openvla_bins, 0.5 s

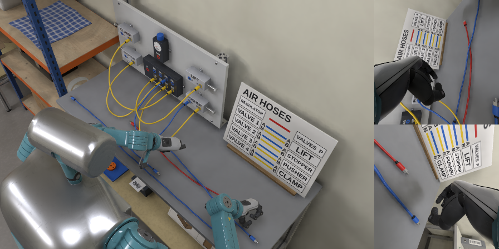R 245 357 1342, 36 79 49, 73 -57 38, 5, tips 18 32 106, 18 62 108, 6 43 74. L -58 100 1471, 4 24 97, -99 16 0, 5, tips 17 -32 106, 18 -62 108, 6 -43 74. Base. Camera 1337, 0 -64 -77

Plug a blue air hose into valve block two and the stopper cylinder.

128 132 131 128 128 128 15 128 128 128 128 128 128 128 128 128 144 125 153 130 82 79 15 128 128 128 128 128 128 128 128 128 128 128 128
